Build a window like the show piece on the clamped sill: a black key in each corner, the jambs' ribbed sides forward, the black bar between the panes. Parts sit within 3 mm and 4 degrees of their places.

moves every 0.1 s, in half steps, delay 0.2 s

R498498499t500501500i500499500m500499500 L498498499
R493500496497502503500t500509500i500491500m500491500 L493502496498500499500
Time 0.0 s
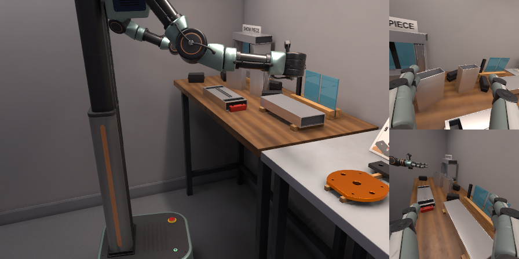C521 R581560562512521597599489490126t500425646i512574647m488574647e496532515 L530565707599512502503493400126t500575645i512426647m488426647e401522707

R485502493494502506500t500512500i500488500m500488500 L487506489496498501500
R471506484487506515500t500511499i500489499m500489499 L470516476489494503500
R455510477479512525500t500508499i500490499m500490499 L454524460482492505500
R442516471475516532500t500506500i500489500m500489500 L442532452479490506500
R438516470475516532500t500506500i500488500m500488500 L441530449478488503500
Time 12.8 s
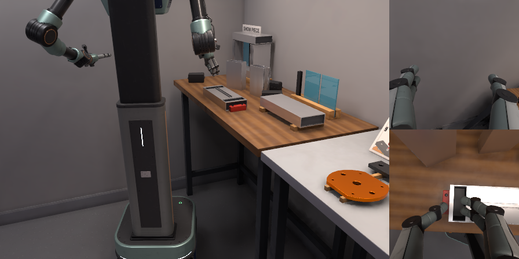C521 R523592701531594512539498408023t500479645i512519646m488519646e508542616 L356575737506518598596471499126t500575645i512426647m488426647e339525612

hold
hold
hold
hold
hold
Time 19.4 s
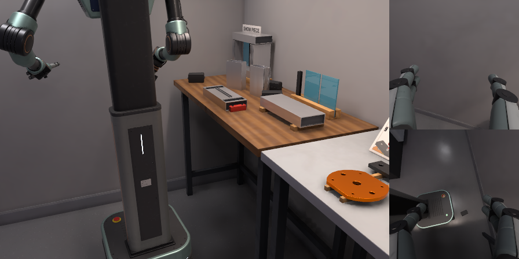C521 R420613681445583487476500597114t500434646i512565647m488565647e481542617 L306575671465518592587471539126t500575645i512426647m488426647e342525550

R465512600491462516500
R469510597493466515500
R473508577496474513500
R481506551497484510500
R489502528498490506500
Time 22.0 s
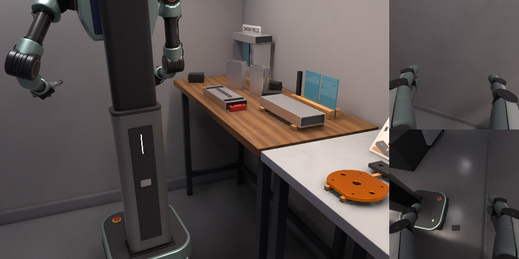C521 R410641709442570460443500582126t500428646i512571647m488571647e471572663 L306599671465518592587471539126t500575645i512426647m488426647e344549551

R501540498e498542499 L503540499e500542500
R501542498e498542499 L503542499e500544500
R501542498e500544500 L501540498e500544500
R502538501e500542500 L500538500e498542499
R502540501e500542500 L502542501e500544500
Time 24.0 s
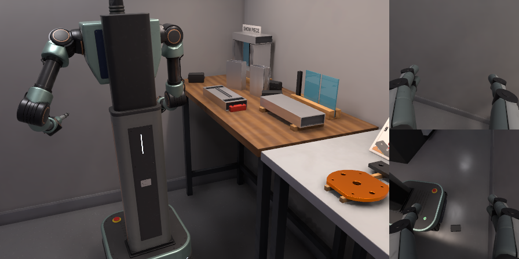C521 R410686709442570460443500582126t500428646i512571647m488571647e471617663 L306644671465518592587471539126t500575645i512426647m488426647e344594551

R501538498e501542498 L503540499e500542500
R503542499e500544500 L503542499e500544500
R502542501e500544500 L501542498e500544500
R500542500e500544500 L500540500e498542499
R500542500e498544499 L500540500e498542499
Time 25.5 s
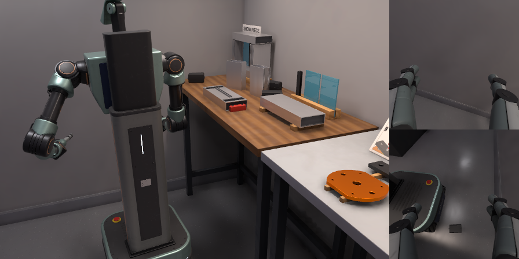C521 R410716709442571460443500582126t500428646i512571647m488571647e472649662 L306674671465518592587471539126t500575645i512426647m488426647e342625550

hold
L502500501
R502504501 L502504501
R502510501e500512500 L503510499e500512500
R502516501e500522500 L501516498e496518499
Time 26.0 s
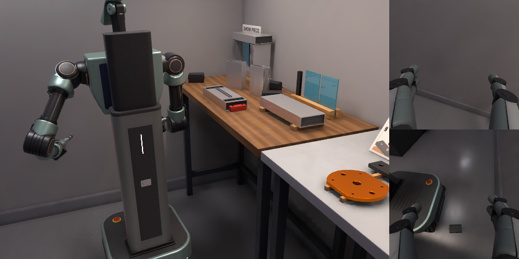C521 R410717709442570460443500582126t500428646i512571647m488571647e471649662 L306675671465518592587471539126t500575645i512426647m488426647e342625550

R501522498e501528498 L501522498e496526499
R501528498e500532500 L500528500e500530500
R501536498e498538499 L503536499e500538500
R500544500e497542501 L503542499e502544501
R500548500e497542501 L500546500e504546501
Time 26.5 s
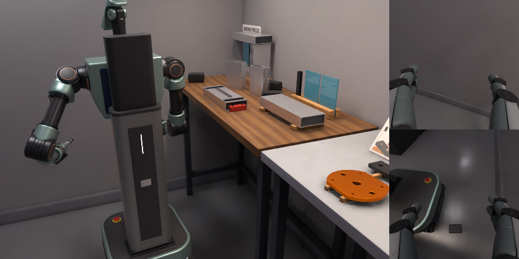C521 R410723709442570460443500582126t500428646i512571647m488571647e472655662 L306681671465518592587471539126t500575645i512426647m488426647e342630550

R500552500e497542503 L500552500e506550506
R500550500e497544501 L500552500e505550504
R500544500e500542500 L501544498e502544501
R502542501e500542500 L501540498e500542500
R502540501e500542500 L503540499e500542500
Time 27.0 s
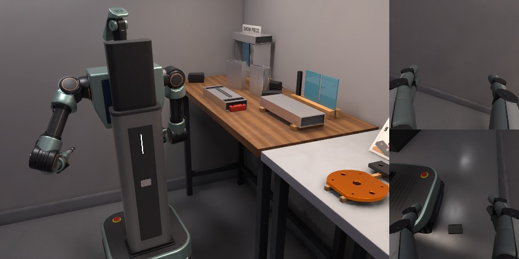C521 R410736709442570460443500582126t500428646i512571647m488571647e471666663 L306694671465518592587471539126t500575645i512426647m488426647e344643551

R502540501e500542500 L502540501e500542500
R501538498e501542498 L500538500e498542499
R501540498e501542498 L500538500e500542500
R500540500e500542500 L501540498e500542500
R500540500e500542500 L501542498e502542501
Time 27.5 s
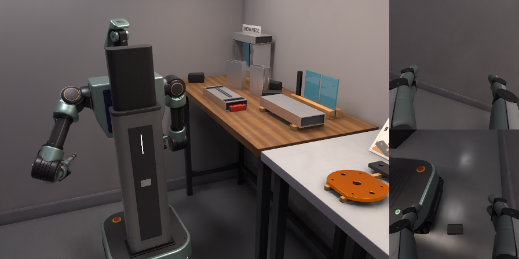C521 R410747709442570460443500582126t500428646i512571647m488571647e471677663 L306705671465518592587471539126t500575645i512426647m488426647e344654551

R500540500e500542500 L500540500e500542500
R501540498e501542498 L502538501e500542500
R500538500e501542498 L502536501e498540499
R500542500e500542500 L501542498e500542500
R500542500e500542500 L501542498e500542500
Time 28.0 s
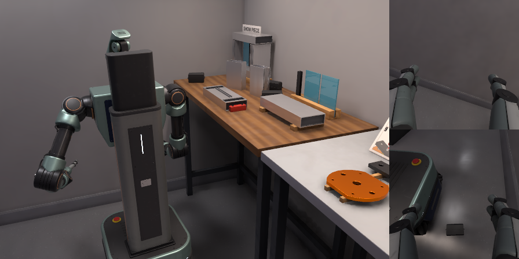C521 R410758709442570460443500582126t500428646i512571647m488571647e471688663 L306716671465518592587471539126t500575645i512426647m488426647e344665551

R501540498e500542500 L500540500e500542500
R502538501e501542498 L500538500e500542500
R502540501e500542500 L500538500e500542500
R500544500e500542500 L503544499e502544501
R500542500e498542499 L503542499e502542501
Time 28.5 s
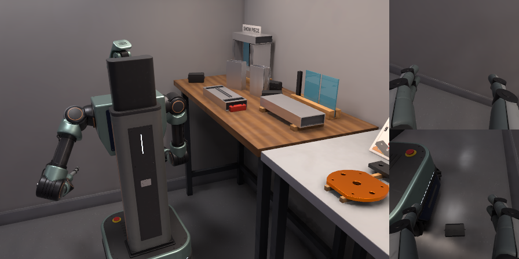C521 R410769709442570460443500582126t500428646i512571647m488571647e471699663 L306728671465518592587471539126t500575645i512426647m488426647e343676551

R501540498e501544498 L500540500e500542500
R500540500e500542500 L500540500e500542500
R500542500e500542500 L501542498e500542500
R500542500e500544500 L501542498e500544500
R500538500e501544498 L500538500e498542499
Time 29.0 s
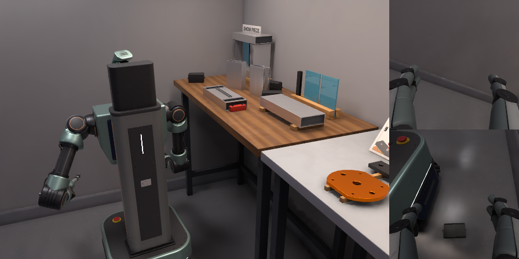C521 R410781709442570460443500582126t500428646i512571647m488571647e471711663 L306739671465518592587471539126t500575645i512426647m488426647e344687551

R501540498e501544498 L500540500e500542500
R503542499e500542500 L500542500e500544500
R500542500e500542500 L500540500e502542501
R500540500e500542500 L502540501e500542500
R500542500e500544500 L503542499e500544500
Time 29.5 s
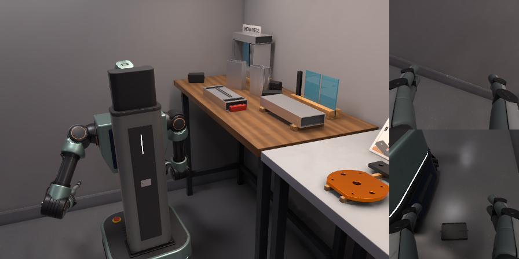C521 R410792709442570460443500582126t500428646i512571647m488571647e471722663 L306750671465518592587471539126t500575645i512426647m488426647e343699551

R500542500e500542500 L501540498e500542500
R500542500e500542500 L500540500e500542500
R500542500e500542500 L500542500e500544500
R500540500e501542498 L500540500e500542500
R500540500e500544500 L500540500e498542499
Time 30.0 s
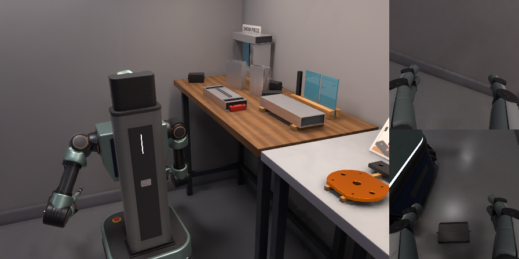C521 R410803709442570460443500582126t500428646i512571647m488571647e471733663 L306761671465518592587471539126t500575645i512426647m488426647e344710551

R500538500e501544498 L500538500e498540499
R501536498e501544496 L501536498e497540497
R501528498e501542496 L501528498e493534496
R502524501e501532498 L500522500e495528496
R502516501e500520500 L500516500e498520499
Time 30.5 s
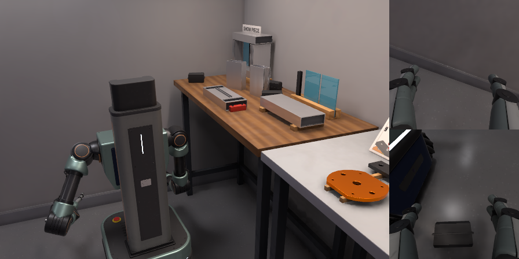C521 R410813709442570460443500582126t500428646i512571647m488571647e471744663 L306772671465518592587471539126t500575645i512426647m488426647e343721551

R500510500e500510500 L502508501e502510501
hold
hold
L501500498
hold
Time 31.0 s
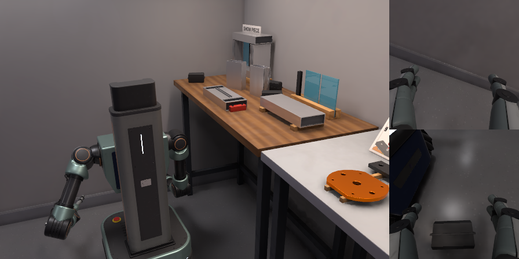C521 R410817709442570460443500583126t500428646i512571647m488571647e472750662 L306775671465518592587471539126t500575645i512426647m488426647e342725550

hold
R509504505t500501500
R522510511499498502500t500506501i500496501m500496501
R539520521497498503500t500501500i500498500m500498500
R551528529496500505500t500505501i500496501m500496501
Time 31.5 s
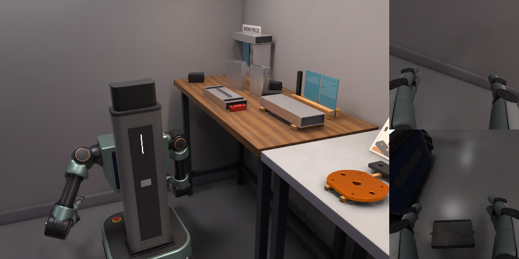C521 R411817709442570460443500582125t500429646i512571647m488571647e472749663 L306775671465518592587471539126t500575645i512426647m488426647e342725550

R555534531496502505500t500498499i500500499m500500499
R552538527496502505500i500501499m500501499
R534540517
R517544512t500504500i500497500m500497500
R505546504t500513500i500488500m500488500
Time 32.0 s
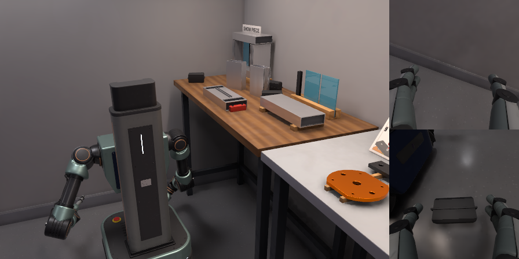C521 R424826716438566457443501582121t500430645i512569647m488569647e477747674 L306775671465518592587471539126t500575645i512426647m488426647e342725550

R501542503i500488500m500488500
R500532500t500509500i500489500m500489500 L500498500
R500520500t500505500i500495500m500495500
R501510498t500500502i500496501m500496501
Rt500515502i500485501m500485501
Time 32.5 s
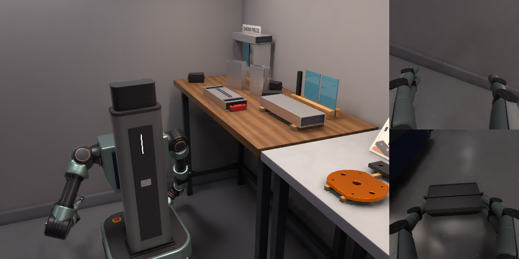C521 R425836717438566457443501582097t500442645i512557647m488557647e472743685 L306775671465518592587471539126t500575645i512426647m488426647e342725550

Rt500531500i500474500m500474500
Rt500536498i500472499m500473499
Rt500538496i500468497m500469497
Rt500539495i500467497
R500500500i500468497
Rt500536496i500469497m500471497
Rt500533497i500471498m500473498
Rt500530498i500474498m500476498
Rt500526499i500478499m500479499
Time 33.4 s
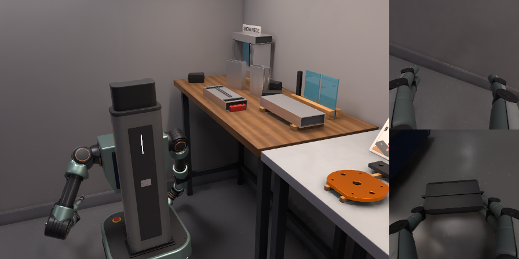C521 R425837717438566457444501583093t500443646i512553647m488553647e471742686 L306775671465518592587471539126t500575645i512426647m488426647e342725550

R500494500t500524500i500480500m500481500
R500488500t500522500i500481500m500483500
R500476500t500521500i500482500m500484500
R500466500503498503500t500520500i500483500
R498458499509494505500
R497452501517490506500
R495454503527484509500t500522501i500482500
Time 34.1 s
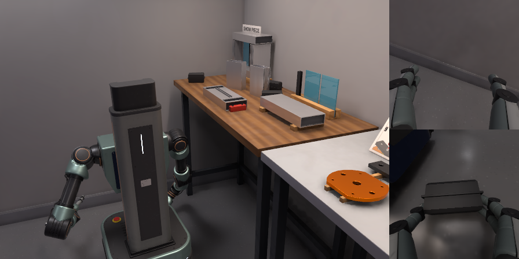C521 R425833717439567458443500582093t500442646i512553647m488553647e474745681 L306775671465518592587471539126t500575645i512426647m488426647e342725550

R492456504534478511500
R490460505540474513500
R490460505542472514500t500523500m500483500
R491460503544470512500
R492460504544472512500
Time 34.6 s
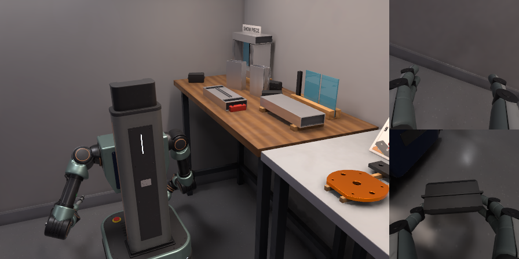C521 R424822718440572466432475569094t500442646i512553647m488553647e480748668 L306775671465518592587471539126t500575645i512426647m488426647e342725550

R492460504544472512500
R492460504543472510500
R491460503544472508500
R491460503544472508500
R491460503544472508500
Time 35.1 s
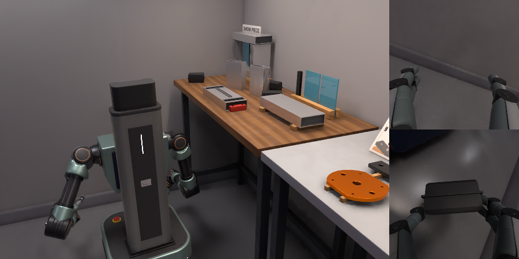C521 R421811719439577480422447533093t500442646i512553647m488553647e484749659 L306775671465518592587471539126t500575645i512426647m488426647e342725550

R492460504546472507500
R492462504545474504500
R491462503547474505500
R490460505547474503500
R492460506546474502500
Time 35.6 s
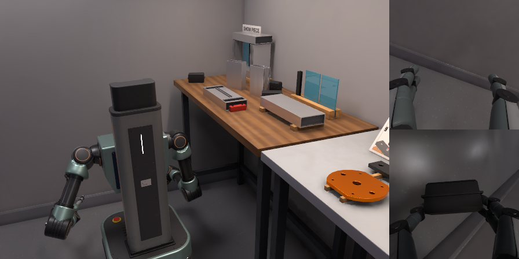C521 R419801721438579497422438488093t500442646i512553647m488553647e487749650 L306775671465518592587471539126t500575645i512426647m488426647e342725550

R490462505546476500500
R490462505547476498500
R490460505547478496500
R490462505547478496500
R487468506548478495500
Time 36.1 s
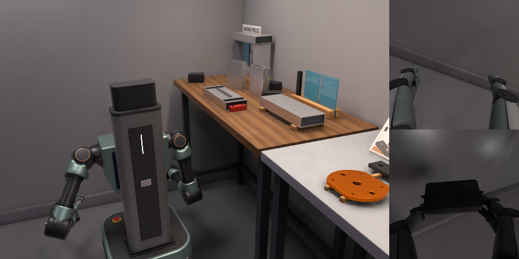C521 R416791723436575516430452446093t500442646i512553647m488553647e487748642 L306775671465518592587471539126t500575645i512426647m488426647e342725550

R487478506548478495500
R487488506544482493500
R491500503536486493500
R493504502527490496500
R497506501515494499500
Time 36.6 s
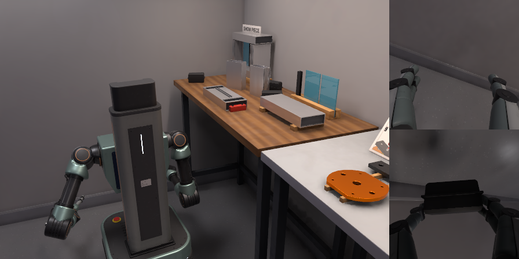C521 R413784725435568534442485420093t500442646i512553647m488553647e483747632 L306775671465518592587471539126t500575645i512426647m488426647e342725550

R499502502506498500500
R500500500
hold
hold
hold
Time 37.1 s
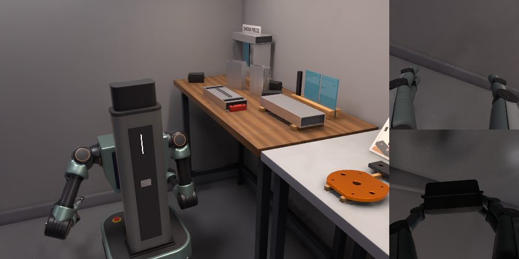C521 R412785725435565539446497416093t500442646i512553647m488553647e481747629 L306775671465518592587471539126t500575645i512426647m488426647e342725550

hold
hold
R501500503
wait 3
R500496500 L500498500
R500492500e498494499 L500492500e500494500
R500486500e498486499 L500486500e500486500
R500478500e498478499 L500478500e502480501
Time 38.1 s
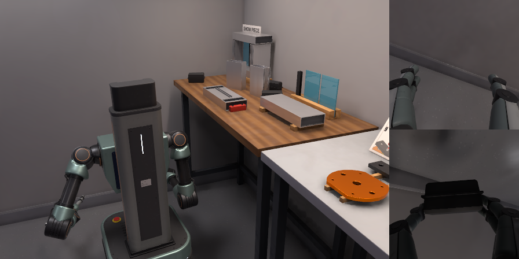C521 R412785726435565539446497416093t500442646i512553647m488553647e482747630 L306775671465518592587471539126t500575645i512426647m488426647e342725550

R500472500e500474500 L500474500e502474501
R500466500e500466500 L500466500e500468500
R500460500e501460498 L500460500e500460500
R500454500e501456498 L500452500e498456499
R500448500e501456498 L502448501e497452497
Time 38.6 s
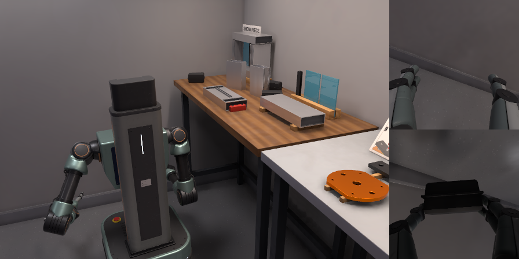C521 R412778726435565539446497416093t500442646i512553647m488553647e481741630 L306768671465518592587471539126t500575645i512426647m488426647e342719550

R502446501e501456498 L502444501e493450496
R503452499e501458498 L501450498e495454496
R501452498e501458498 L500452500e496454499
R500454500e500458500 L500454500e500458500
R500456500e500458500 L500456500e500458500
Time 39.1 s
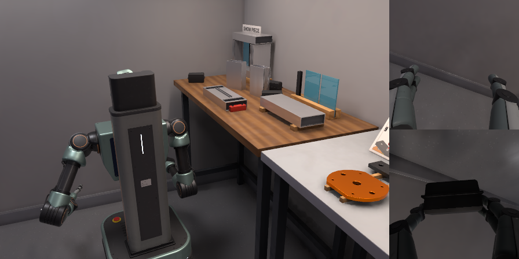C521 R412765726435565540446497416093t500442646i512553647m488553647e481730630 L306755671465518592587471539126t500575645i512426647m488426647e341707550

R500460500e500458500 L500460500e502460501
R500458500e500458500 L500458500e502460501
R500456500e500458500 L500454500e500458500
R502456501e500456500 L500454500e500456500
R502456501e501456498 L500454500e500456500
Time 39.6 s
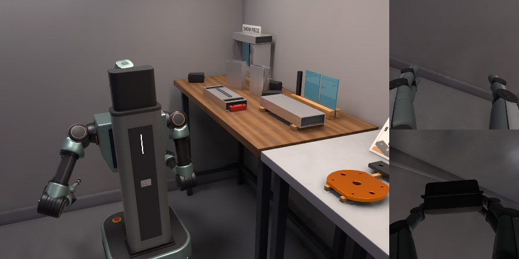C521 R412754726435565539446497416093t500442646i512553647m488553647e481718630 L306744671465518592587471539126t500575645i512426647m488426647e341696550

R500458500e501456498 L502456501e502458501
R500454500e499456497 L502454501e500456500
R500456500e501458498 L500456500e500458500
R500454500e501456498 L500456500e500456500
R503454499e501456498 L501454498e500456500
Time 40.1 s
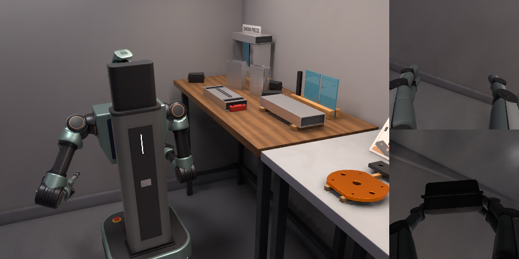C521 R412743726435565540446497416093t500442646i512553647m488553647e481707630 L306732671465518592587471539126t500575645i512426647m488426647e341684550

R502454501e501456498 L500454500e500456500
R500456500e500456500 L500456500e502456501
R500454500e498456499 L500454500e500456500
R500456500e501456498 L502454501e500456500
R503458499e501456498 L502456501e502458501
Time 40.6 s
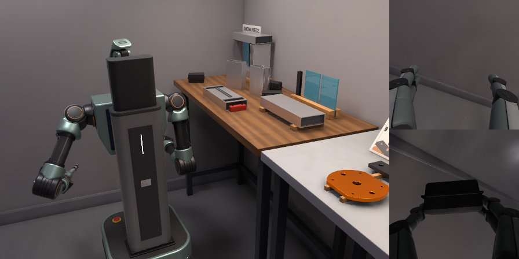C521 R412731726435565539446497416093t500442646i512553647m488553647e481695630 L306721671465518592587471539126t500575645i512426647m488426647e341673550

R500456500e501456498 L500456500e500458500
R500456500e500456500 L501456498e500458500
R500454500e500456500 L501454498e500456500
R503454499e501456498 L500454500e500456500
R502452501e501456498 L500454500e500456500
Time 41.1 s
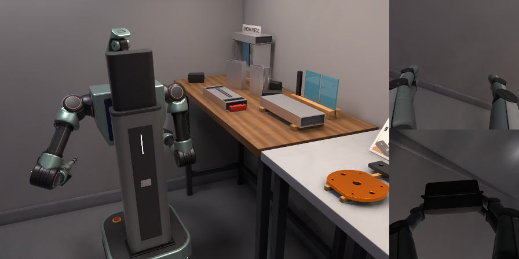C521 R412720726435565539446497416093t500442646i512553647m488553647e481684630 L306709671465518592587471539126t500575645i512426647m488426647e341661550

R500454500e500456500 L502454501e500456500
R500456500e498458499 L502456501e502458501
R500458500e501458498 L500458500e502458501
R502456501e500456500 L500456500e500456500
R502456501e501456498 L500454500e500456500
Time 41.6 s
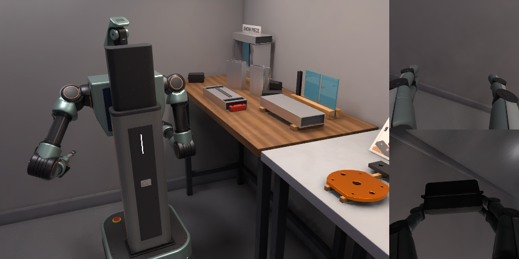C521 R412708726435565539446497416093t500442646i512553647m488553647e481672630 L306698671465518592587471539126t500575645i512426647m488426647e341650550

R500454500e501456498 L502454501e500456500
R501452498e499456497 L503452499e500454500
R501458498e501458498 L501458498e500458500
R502456501e500458500 L500456500e498458499
R502456501e500458500 L500456500e500458500
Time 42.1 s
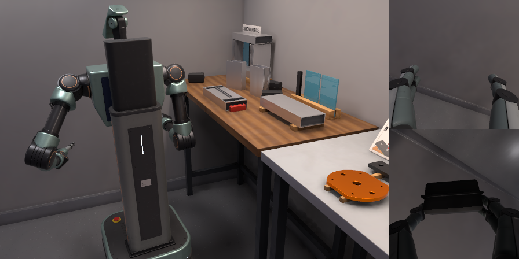C521 R412697726435565539446497416093t500442646i512553647m488553647e481661630 L306686671465518592587471539126t500575645i512426647m488426647e341638550

R500462500e500458500 L502462501e504462501
R500468500e499458497 L500468500e509466505
R500476500e498466499 L500474500e507472504
R502482501e501478498 L501482498e504482501
R502488501 L503488499
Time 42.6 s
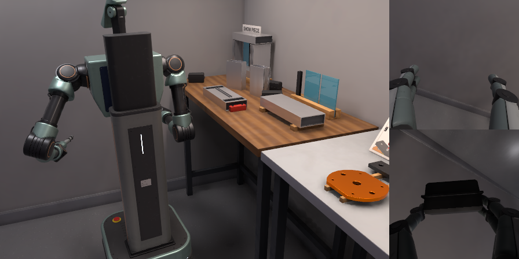C521 R412687726435565539446497416093t500442646i512553647m488553647e481650630 L306677671465518592587471539126t500575645i512426647m488426647e342628550

hold
hold
L500498500
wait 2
R501496498
R501492498e499494497 L502494501e502494501
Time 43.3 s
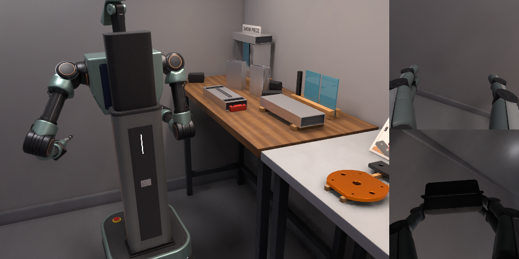C521 R412686726435565539446497416093t500442646i512553647m488553647e482647630 L306675671465518592587471539126t500575645i512426647m488426647e342625550

R500486500e499486497 L502486501e502488501
R500480500e500480500 L500478500e500480500
R502474501e500474500 L501472498e500474500
R503468499e501468498 L501468498e500468500
R503460499e501462498 L502460501e500462500
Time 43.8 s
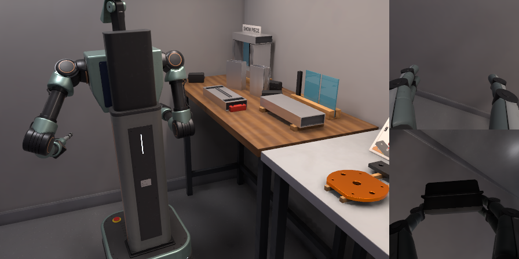C521 R412682726435565539446497416093t500442646i512553647m488553647e481644630 L306672671465518592587471539126t500575645i512426647m488426647e342623550

R500454500e498460499 L502454501e498458499
R500450500e498458499 L500448500e495454496
R500446500e500456500 L501446498e493450496
R503450499e500456500 L501450498e496452499
R502454501e500458500 L500454500e498456499
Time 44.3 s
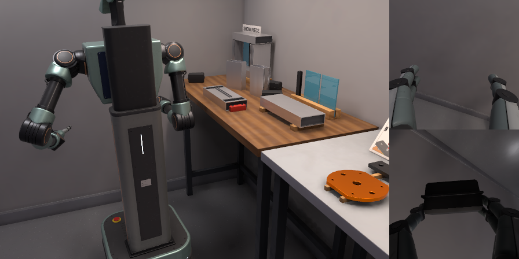C521 R412671726435565540446497416093t500442646i512553647m488553647e481635630 L306660671465518592587471539126t500575645i512426647m488426647e342612550

R502454501e500458500 L502454501e500458500
R500456500e500458500 L502456501e500458500
R501458498e499456497 L500458500e502460501
R501458498e499456497 L500458500e502458501
R502456501e500456500 L502454501e500456500
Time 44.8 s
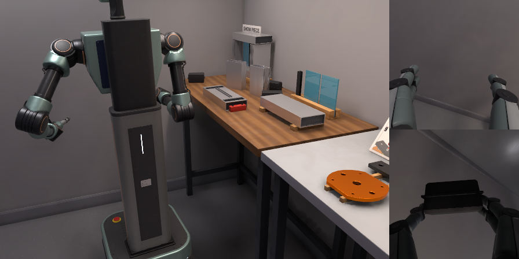C521 R412659726435565539446497416093t500442646i512553647m488553647e482623630 L306649671465518592587471539126t500575645i512426647m488426647e341601549

R502454501e500456500 L502452501e498456499
R502456501e500458500 L500456500e500458500
R500454500e498458499 L501454498e498456499
R500454500e498456499 L501454498e500456500
R501458498e501456498 L502458501e502458501
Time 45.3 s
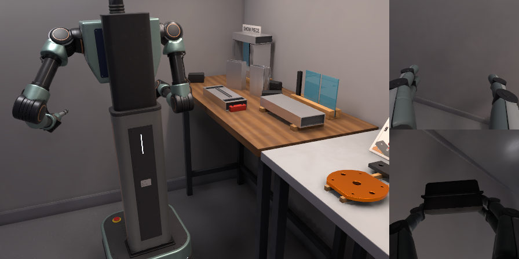C521 R412648726435565539446497416093t500442646i512553647m488553647e482612630 L306637671465518592587471539126t500575645i512426647m488426647e341589550

R503456499e501456498 L502456501e502458501
R502454501e500456500 L502454501e500456500
R502456501e500458500 L501456498e500458500
R500458500e500458500 L500458500e500458500
R501456498e501458498 L500456500e498458499
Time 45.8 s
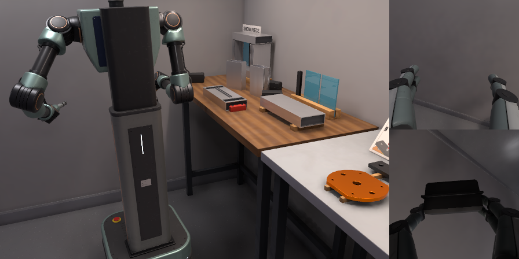C521 R412636726435565539446497416093t500442646i512553647m488553647e481600630 L306626671465518592587471539126t500575645i512426647m488426647e341578550

R503456499e501458498 L502456501e500458500
R502456501e500458500 L503456499e502458501
R502456501e500458500 L503456499e500458500
R500456500e498458499 L500456500e500456500
R501456498e499456497 L500454500e500456500
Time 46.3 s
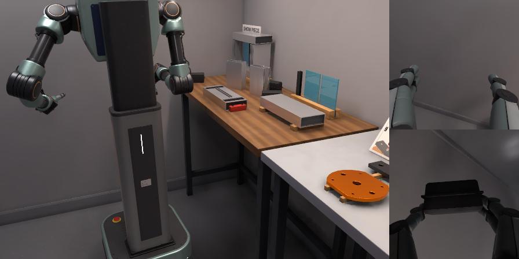C521 R412625726435565539446497416093t500442646i512553647m488553647e482589630 L306615671465518592587471539126t500575645i512426647m488426647e341567550

R501456498e501456498 L500454500e500456500
R502452501e500456500 L503454499e500456500
R502456501e500458500 L503456499e500458500
R502458501e500458500 L502456501e500458500
R502456501e500456500 L502456501e502458501
